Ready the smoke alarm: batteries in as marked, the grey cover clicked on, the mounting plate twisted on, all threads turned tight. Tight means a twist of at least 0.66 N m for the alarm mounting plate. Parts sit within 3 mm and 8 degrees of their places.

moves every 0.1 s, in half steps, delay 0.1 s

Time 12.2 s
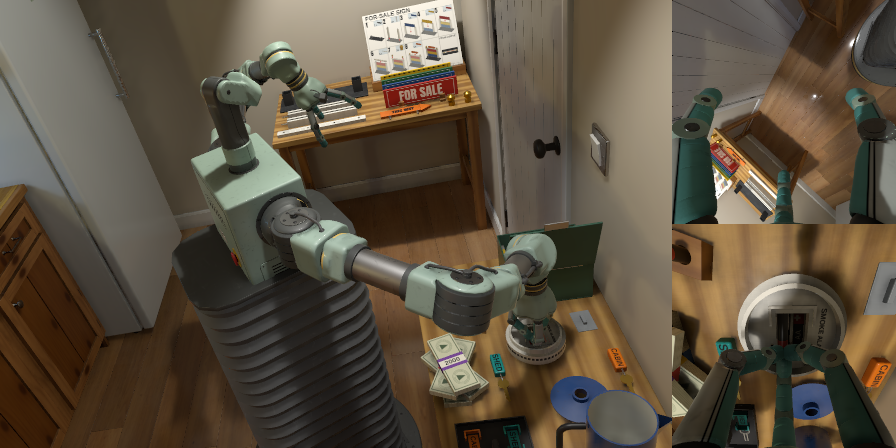C536 R553772484500600500588500452000t500493643i507503642m495503642e512687432 L457698641542590512459530414142t500582647i571459647m429459647e388676679

hold
hold
R498494499t500497501i503502501m497501501
R498490499t500491501i508505501m490505501
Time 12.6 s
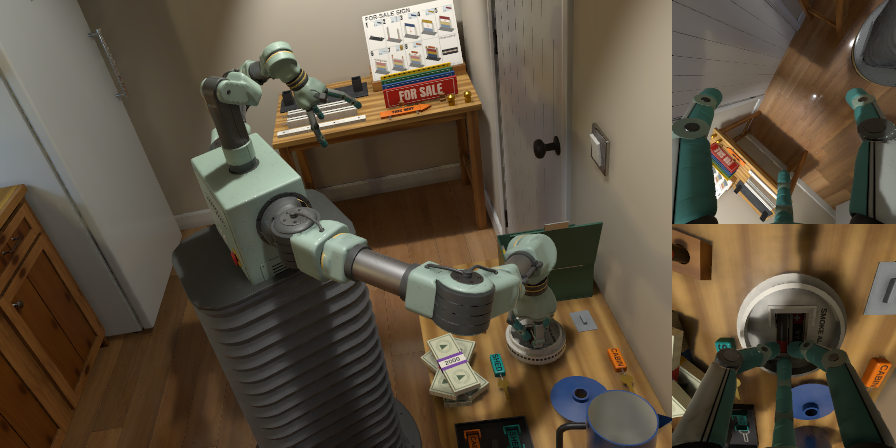C536 R553772484500600500588500452011t500486646i511507646m488507646e512687432 L457698641542590512459530414142t500582647i571459647m429459647e388676679

R498478499i508504500m492505500
R497468501t500494500i506503500
R497468501m498501500
hold
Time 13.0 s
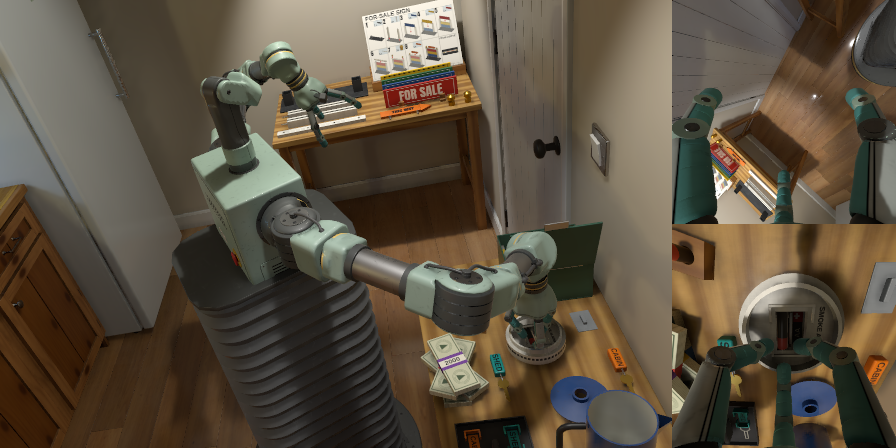C536 R553770484500600500588500452028t500478647i519511647m481511646e512686432 L457698641542590512459530414142t500582647i571459647m429459647e388676679

hold
hold
hold
hold
hold
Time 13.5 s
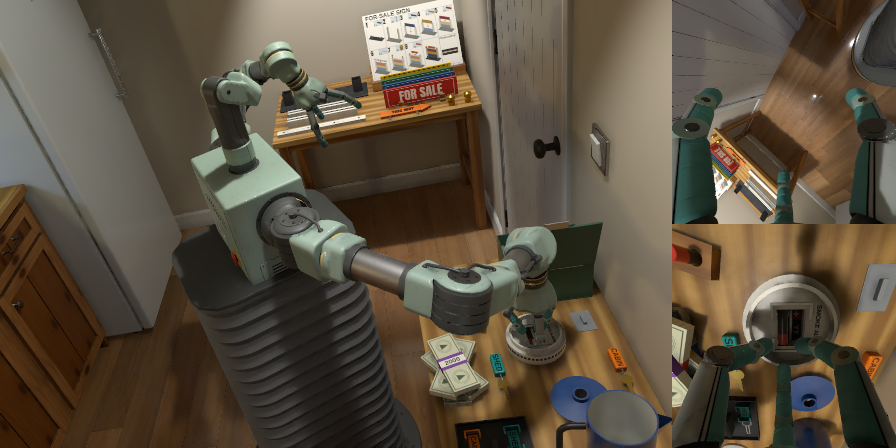C536 R553767484500600500588500452030t500477647i520511647m480511647e511686431 L457698641542590512459530414142t500582647i571459647m429459647e388676679

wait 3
R520498491t500492500i507504500m493504500
R542500481t500484500i514508500m486508500
R565504472t500477500i520512500m480512500
R571508469t500475500i523514500m477514500
R558520475t500480500i518511500m482511500
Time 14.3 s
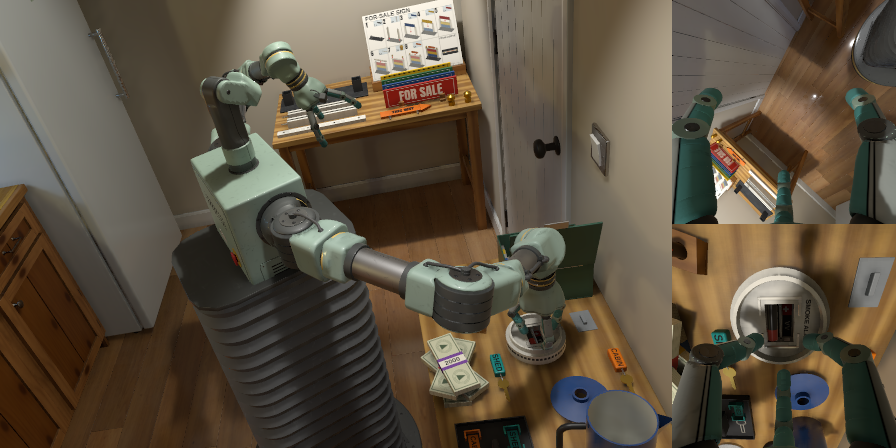C536 R558768482500600500588500452059t500461647i532518647m468518647e512686432 L457698641542590512459530414142t500582647i571459647m429459647e388676679

R537532483
R517544492
R505548496
R499536497
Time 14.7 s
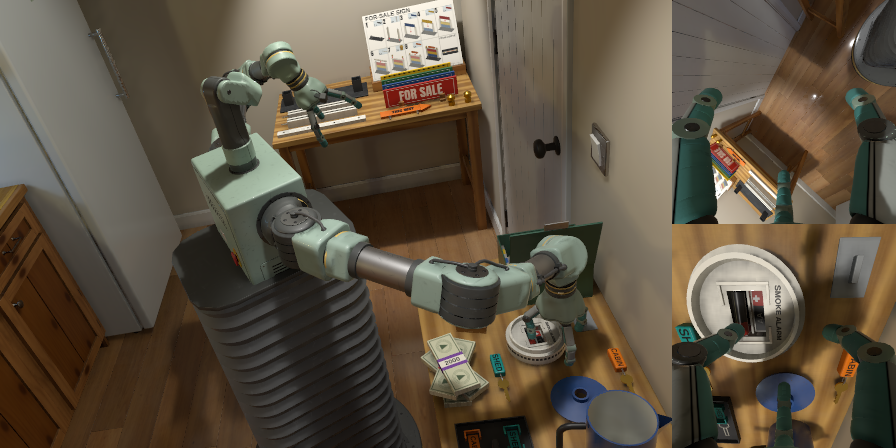C536 R566772478499600500588501452099t500442647i549529647m451529647e515688436 L457698641542590512459530414142t500582647i571459647m429459647e388676679

Rt500501500
R497508498t500502500
R499496497
R499492497t500501501
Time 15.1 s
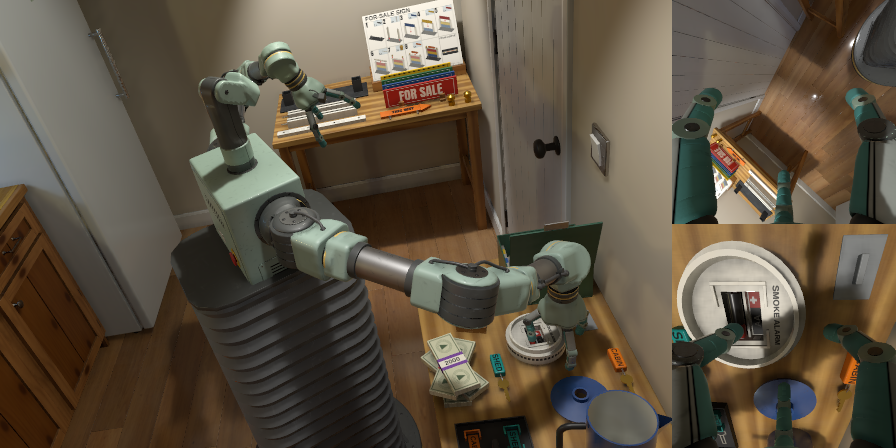C536 R566774478498600502588503452100t500442646i550529647m450529647e516689437 L456698642542590512459530414142t500582647i571459647m429459647e388676679

hold
Rt500502501
hold
Rt500502500
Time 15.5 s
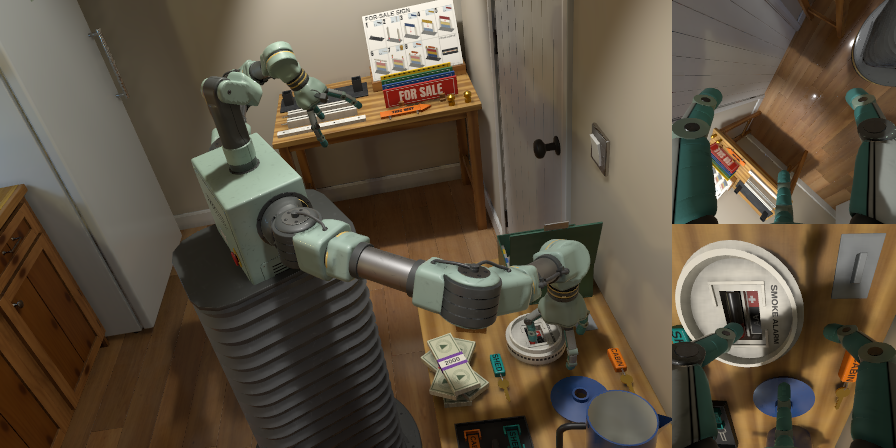C536 R566774478499600501588501452100t500441647i550529647m450529647e515688436 L457698641542590512459530414142t500582647i571459647m429459647e388676679

hold
R498494499t500505500i498498500m503498500
R498474499t500512500i491494500m509494500
R491452499498498499500m510494500
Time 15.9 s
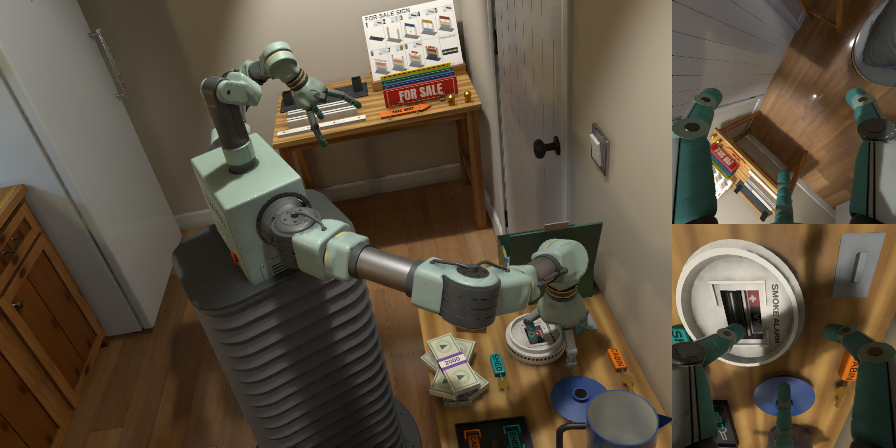C536 R566773478500600500588500452098t500443647i549529647m451529647e515688436 L457698641542590512459530414142t500582647i571459647m429459647e388676679

R471438498498492496500i490494500m510494500
R443436497494484494500t500509500i490494500m510494500
R418444496491476492500t500511500i489494500m511494500
R400452499487472490500t500512500i489494500m511494500
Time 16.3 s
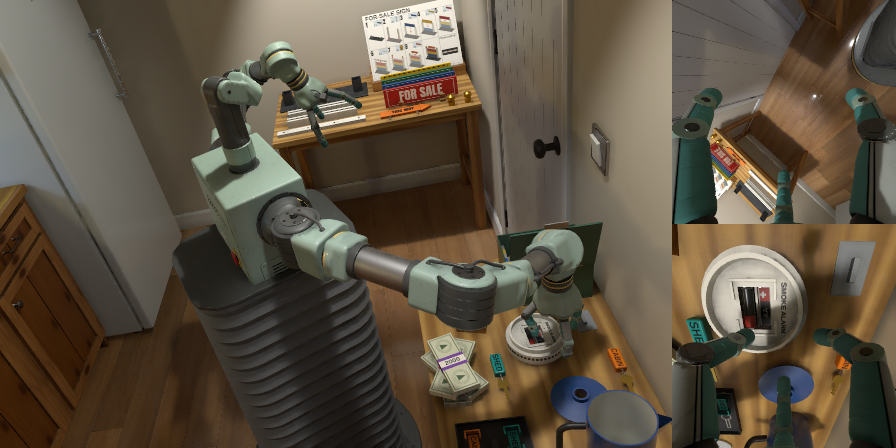C536 R563766478501600499589499455072t500456647i538522647m462522647e513685433 L457698641542590512459530414142t500582647i571459647m429459647e388676679

R393462509483472489500t500513500i489494500m511494500
R391468524477476488500t500513500i488493500m511493500
R401474549471486487500t500503499i496498499m504498499
R412478570465496485500t500507497i490494496m510494496e565476581
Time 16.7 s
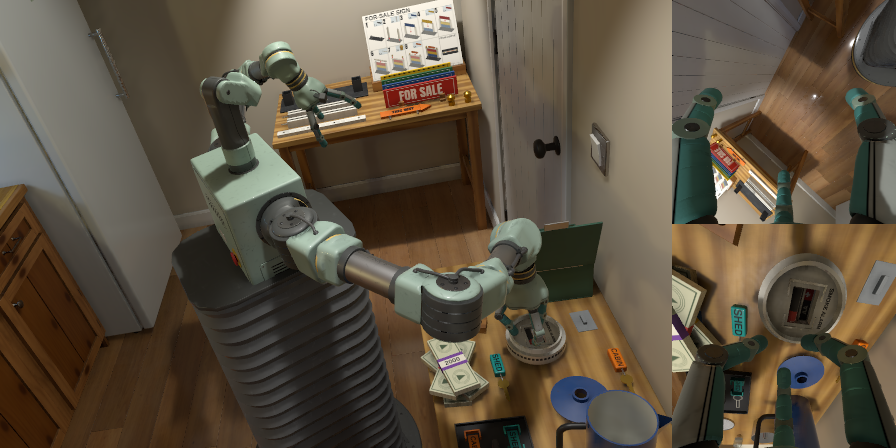C536 R547760479508599491595490469041t500472647i525514647m475514647e507683426 L457698641542590512459530414142t500582647i571459647m429459647e388676679

R419478584458506488500t500502499i497498499m503499499
R424474589453512492500t500507499i492495498m508496498
R429472588447520498500t500510497i489494495m511494495
R436476588447524502500t500500501i501501501m499500501
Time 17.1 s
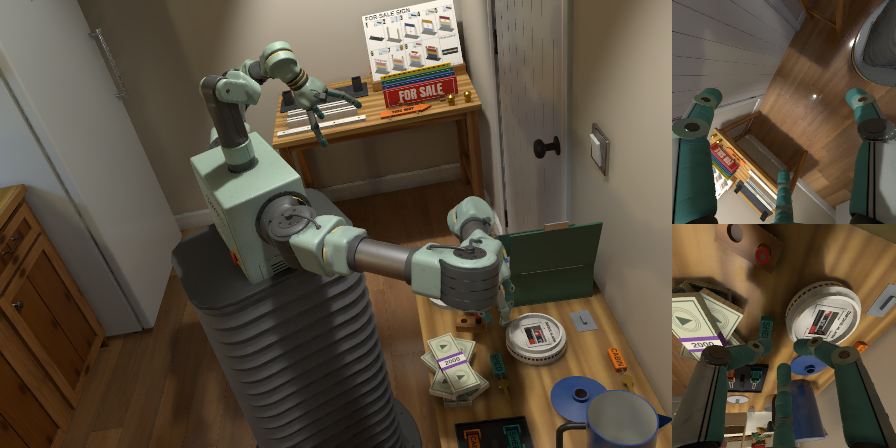C536 R535756490514595471594478472027t500478645i518510645m482511645e518679441 L457698641542590512459530414142t500582647i571459647m429459647e388676679

R455486595450528504500t500499501i500500501m500500501
R473502601457530504500t500495503i507504504m493504504
R489512594467526503500
R496516578477520502500
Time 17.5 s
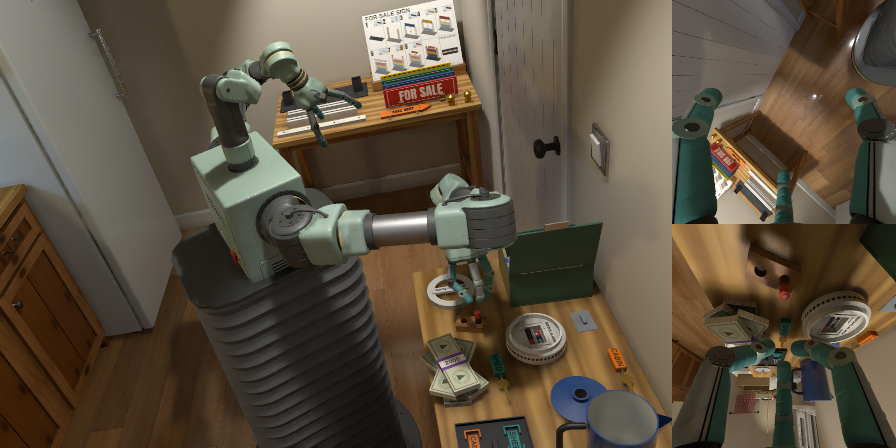C536 R527753504506583445590471467022t500479646i516509645m484509645e531677472 L457699642542590512459530414142t500582647i571459647m429459647e388676679

R500510549487512502500
hold
R500500507498502499500
hold
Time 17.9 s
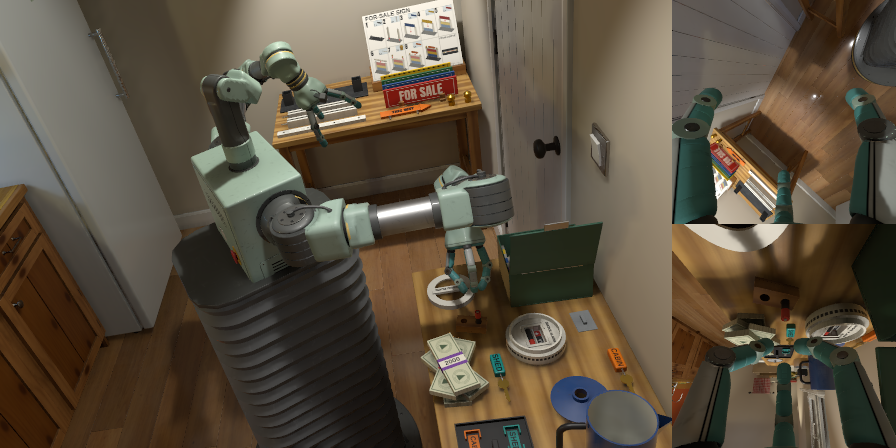C536 R527755514500577436587468462028t500478647i519511647m481511647e533679488 L457699642542590512459530414142t500582647i571459647m429459647e388676679

hold
hold
hold
hold
R500500496
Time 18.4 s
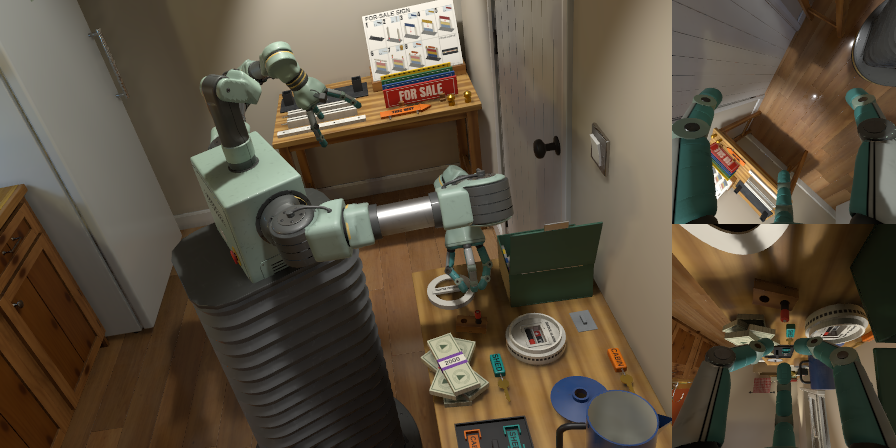C536 R527756514500577436587468462028t500478647i519511647m481511647e533679489 L457699642542590512459530414142t500582647i571459647m429459647e387676679

hold
hold
hold
hold
R499516494493500500500
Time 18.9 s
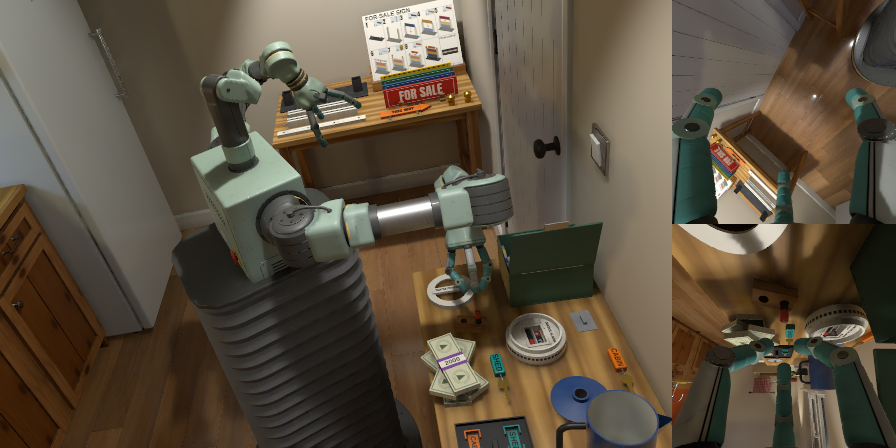C536 R527756514500577436587468462028t500478647i519511647m481511647e533680489 L457699642542590512459530414142t500582647i571459647m429459647e387676679

R499534494488500500500
R500554493481500500500
R500564493478500501500
R500560488481500500500
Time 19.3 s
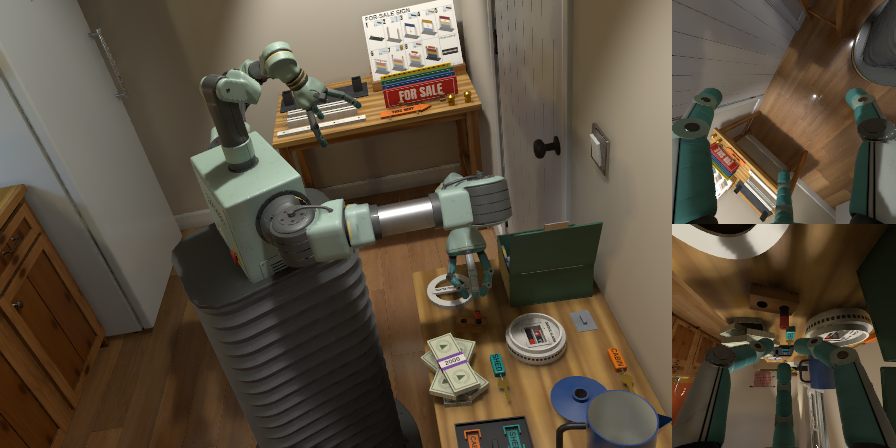C536 R527762513500571430587465464028t500478647i519511647m481511647e533684494 L457699642542590512459530414142t500582647i571459647m429459647e388676679

R499552483487500499500
R499542478e498538503
R499534476e499532490
R498522480
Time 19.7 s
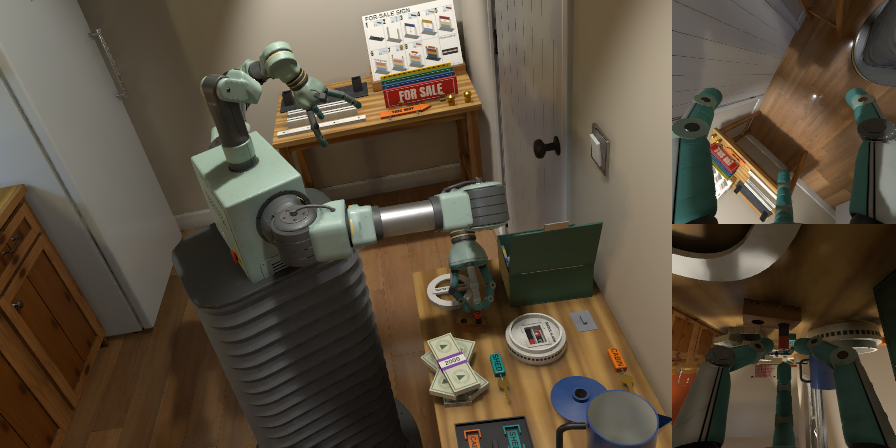C536 R527769511500567426587463467028t500478647i519511647m481511647e533689497 L457699642542590512459530414142t500582647i571459647m429459647e388676679

hold
hold
hold
R499498497
hold
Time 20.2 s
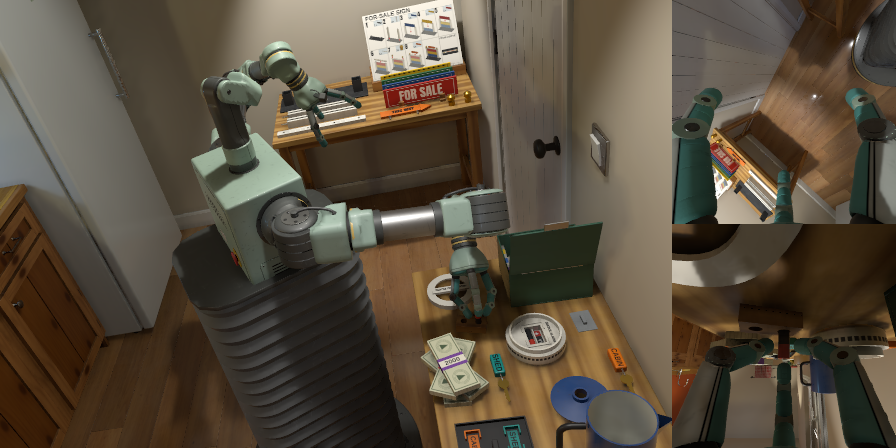C536 R527772509500567426587463467028t500478647i519511647m481511647e533692496 L457698642542590512459530414142t500582647i571459647m429459647e388676679

Rt500505500i496498500m504498500
Rt500506500i495497500m504497500
Rt500506500m505497500
Rt500503500m502498500
Rt500505498i494497497m506497497
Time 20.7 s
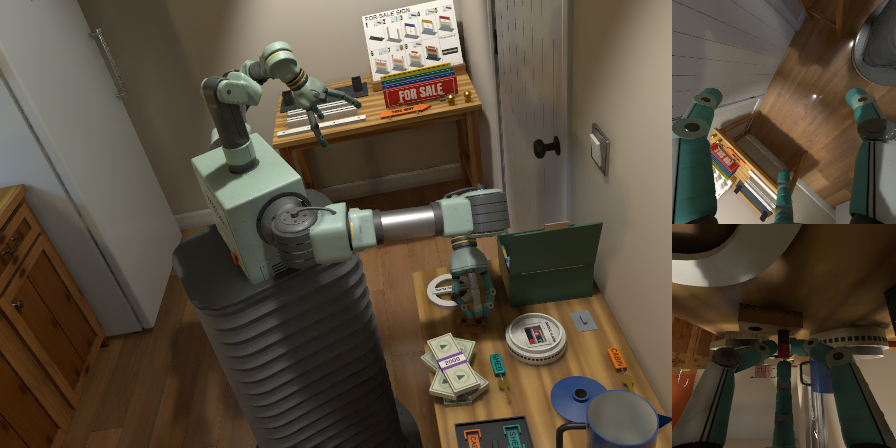C536 R527772509500567426587463467018t500483647i515509647m485509647e533692495 L457699642542590512459530414142t500582647i571459647m429459647e388676679

Rt500502500i498499500m502499500
Rt500505498i494497497m506497497
Rt500509495i489493494m511494494
Rt500512494i485491491m515491491
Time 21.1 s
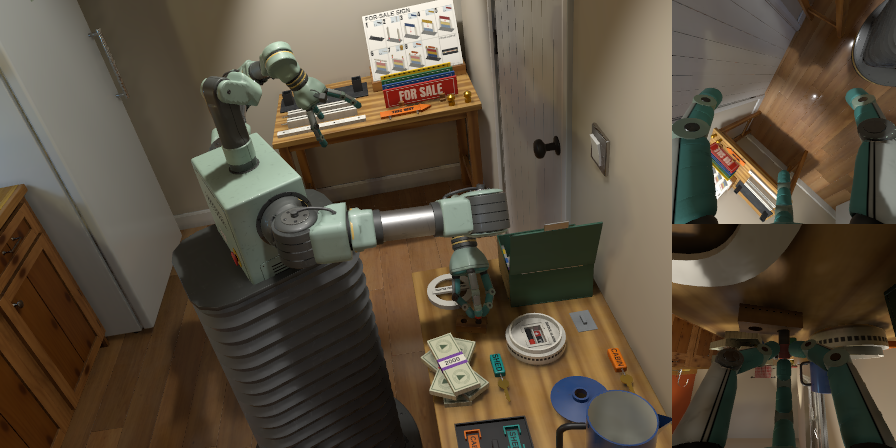C536 R527772509500567426587463467013t500486647i512508646m487507646e533692495 L457699642542590512459530414142t500582647i571459647m429459647e388676679

Rm513492492
Rm513492492
hold
Ri486491491
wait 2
R499476497
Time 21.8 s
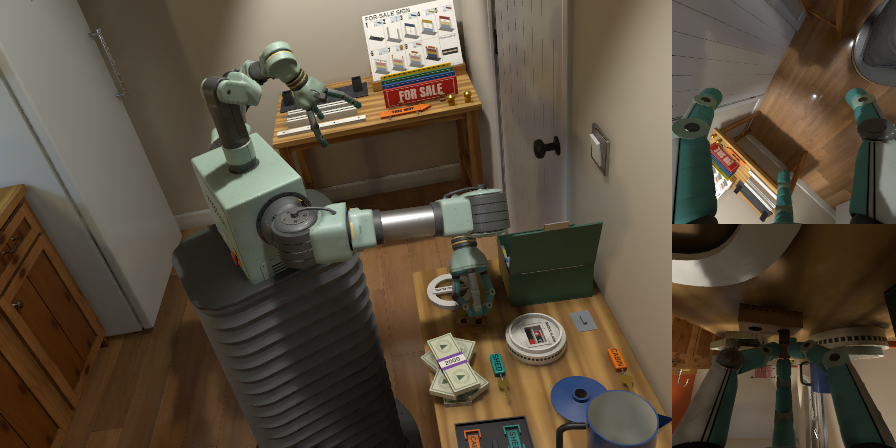C536 R527772509500567426587463467010t500488646i511507645m489506645e533692495 L457699642542590512459530414142t500582647i571459647m429459647e388676679

R499452497
R498424496505504496500
R495412492509508489500
R492414486517518480500
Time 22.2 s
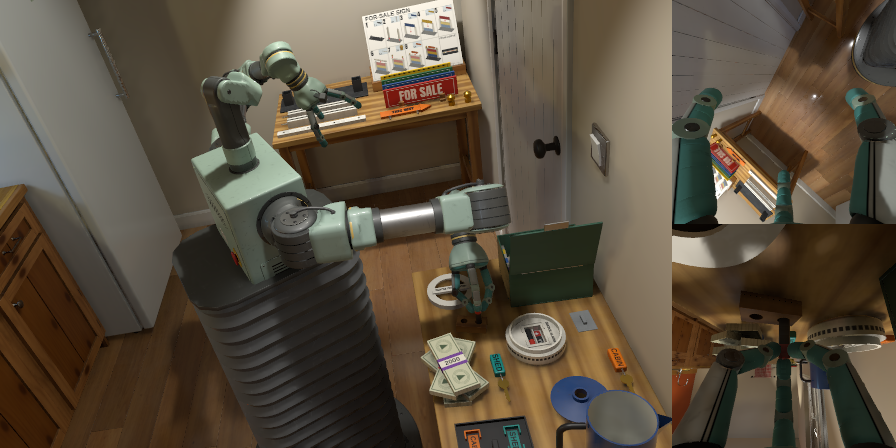C536 R527766509500567426586462466009t500487646i511507645m489506645e533687495 L457699642542590512459530414142t500582647i571459647m429459647e388676679

R489424479525526471500i487491492m512493493
R487436475533532466500e494474400
R488442474537536464500
R489444472537538464500
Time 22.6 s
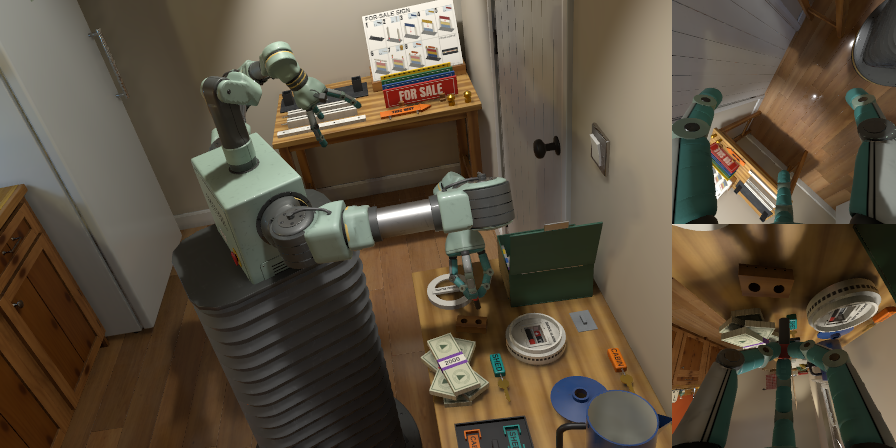C536 R526754507502575434576456452009t500487646i511507645m489506645e533679483 L457699642542590512459530414142t500582647i571459647m429459647e388676679

R494446472537540464500
R499446471536542466500
R505446470537542467500
R512446465536544468500
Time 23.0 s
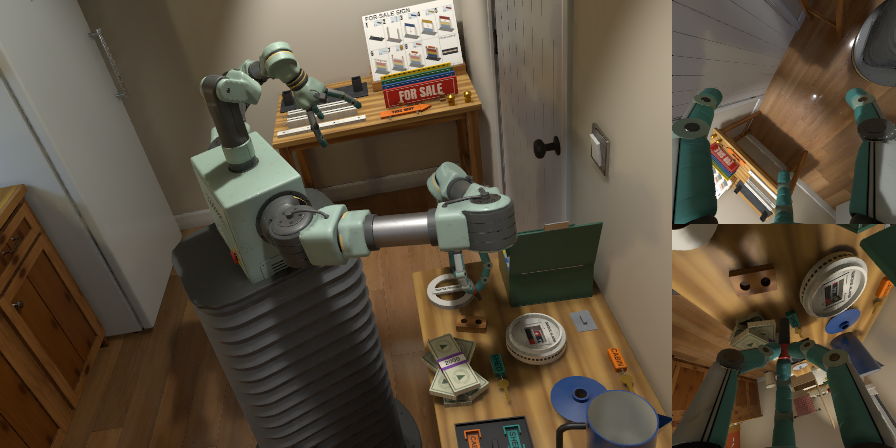C536 R525746504506586450555455430009t500487646i511507645m489506645e530677466 L457699642542590512459530414142t500582647i571459647m429459647e388676679

R519444462536544468500
R527444460535544470500
R534444460533544469500
R540446459533546469500
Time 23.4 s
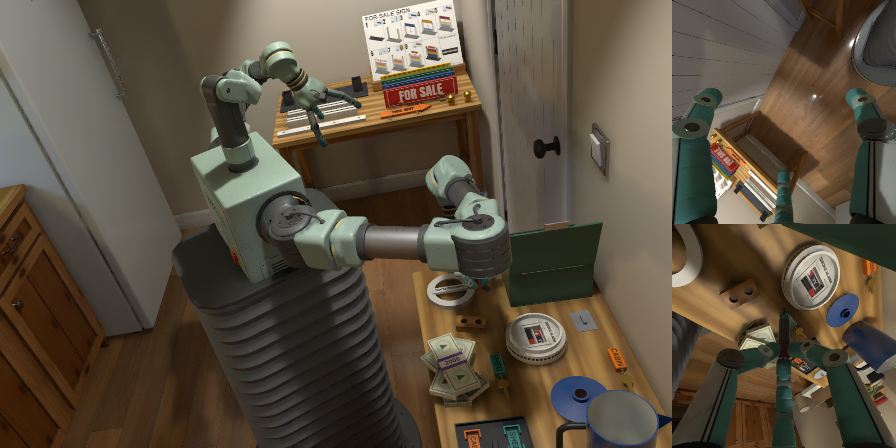C536 R528738499511593465529464411009t500487646i511507645m489506645e523675450 L457698642542590512459530414142t500582647i571459647m429459647e388676679

R547446459534546472500
R547452459533548473500
R549458460532548475500
R547468463531550477500
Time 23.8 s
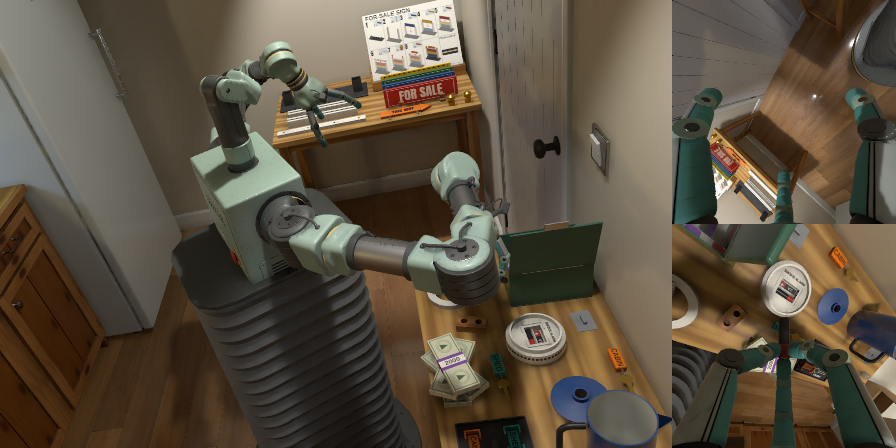C536 R535730493519596479501479402009t500487646i511507645m489506645e515675436 L457698642542590512459530414142t500582647i571459647m429459647e388676679

R543478468532552480500i488491492m512494494
R539490472530554481500
R534500476529556483500
R530512481527556486500
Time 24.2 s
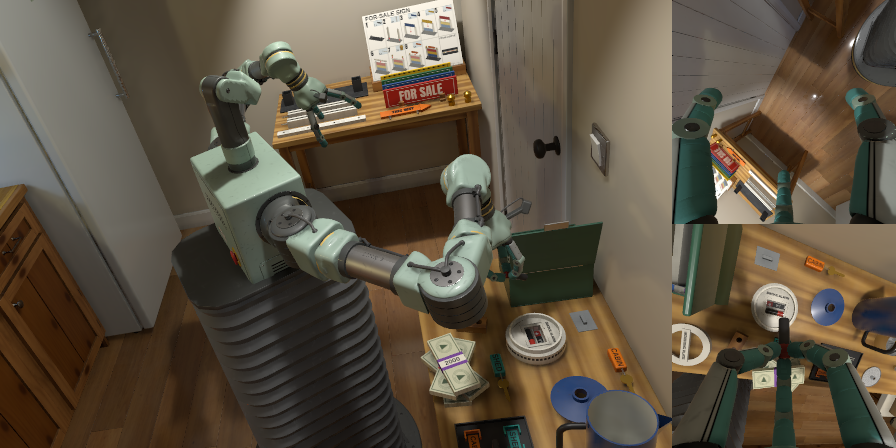C536 R542726488526596489472497404009t500487646i511507645m489506645e508678427 L457698641542590512459530414142t500582647i571459647m429459647e388676679

R528522485526558488500t500509495i489491493m510494494
R525530490524558491500i489492493m510495494
R522536490523560493500i490492494m509495495
R520540494523560493500i489492493
